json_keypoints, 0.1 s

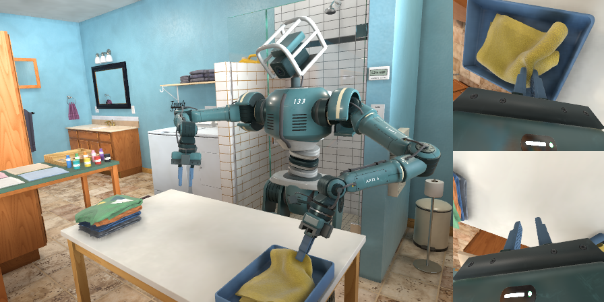R 447 -265 1029, 18 1 -98, -64 76 -11, 28. L 511 251 914, 41 -24 -88, -91 -10 -40, 10. Base. Camera 1231 593 1382, -76 -62 -20, -62 78 -5
{"right": {"points": [425.9, -265.5, 1146.7, 462.5, -283.0, 1031.2, 431.6, -246.1, 1025.9]}, "left": {"points": [461.4, 279.7, 1019.6, 497.4, 249.7, 908.1, 524.8, 252.8, 920.2]}, "base": [0.0, 0.0, 0.000]}

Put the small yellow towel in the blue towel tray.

{"left": {"points": [459.4, 282.2, 1018.6, 497.7, 252.5, 908.1, 520.8, 255.2, 918.3]}, "base": [0.0, -0.1, 0.000]}
